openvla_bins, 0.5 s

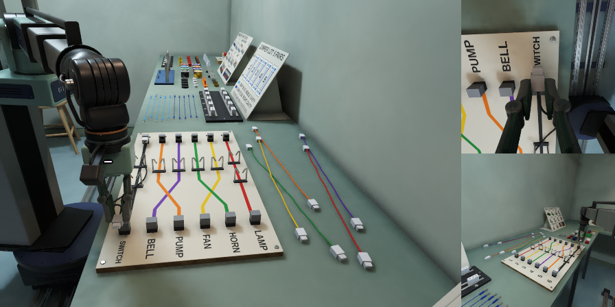R -201 104 532, -3 92 39, -99 4 -15, 16. Camera 415, 4 -90 -44

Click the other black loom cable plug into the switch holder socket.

122 134 171 128 128 128 0
